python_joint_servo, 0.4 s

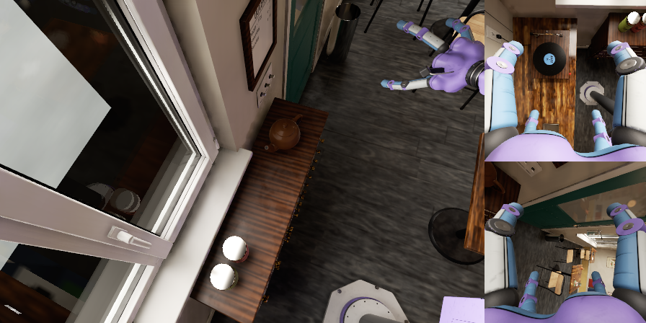R joints 38 112 106 -141 103 -102, 466 -696 1533, 60 -62 -50, -45 -78 43, 195, tips 0 -110 179, 109 0 179, 0 109 179, -109 0 179. L joints 38 132 89 -95 129 -90, 325 566 1559, 43 2 -90, 66 -69 30, 195, tips 0 110 179, 110 0 179, 0 -110 179, -110 0 179. Camera 615 27 2201, 25 -33 -91, -91 -40 -10
right.servo_j([0.670, 1.954, 1.854, -2.468, 1.804, -1.775])
right.gripper.move(0.195)
right.move_thumb(0.000, -0.110, 0.179)
right.move_index(0.109, 0.000, 0.179)
right.move_middle(0.000, 0.109, 0.179)
right.move_ring(-0.109, 0.000, 0.179)
left.servo_j([0.665, 2.309, 1.562, -1.659, 2.247, -1.575])
left.gripper.move(0.195)
left.move_thumb(0.000, 0.110, 0.179)
left.move_index(0.110, 0.000, 0.179)
left.move_middle(0.000, -0.110, 0.179)
left.move_ring(-0.110, 0.000, 0.179)

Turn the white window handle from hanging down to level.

right.servo_j([0.662, 1.953, 1.830, -2.374, 1.754, -1.719])
right.gripper.move(0.176)
right.move_thumb(0.000, -0.098, 0.179)
right.move_index(0.097, 0.000, 0.179)
right.move_middle(0.000, 0.097, 0.179)
right.move_ring(-0.097, 0.000, 0.179)
